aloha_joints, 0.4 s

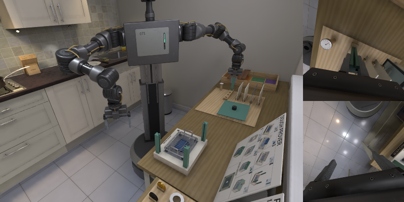R joints 81 36 -103 101 -73 -10 154, 490 -257 885, 0 0 -100, 0 100 0, 110. L joints 91 127 -127 87 -53 1 15, -16 724 852, 0 0 -100, 57 82 0, 20. Torso joints 812. Base. Camera 1228 -142 1413, -88 9 -47, 13 99 -6
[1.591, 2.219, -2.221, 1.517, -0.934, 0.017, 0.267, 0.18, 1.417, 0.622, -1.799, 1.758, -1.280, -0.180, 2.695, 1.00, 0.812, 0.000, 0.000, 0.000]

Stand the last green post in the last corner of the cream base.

[1.517, 2.237, -2.123, 1.581, -0.973, 0.025, 0.292, 0.08, 1.416, 0.623, -1.799, 1.758, -1.279, -0.180, 2.693, 1.00, 0.812, 0.000, 0.000, 0.000]
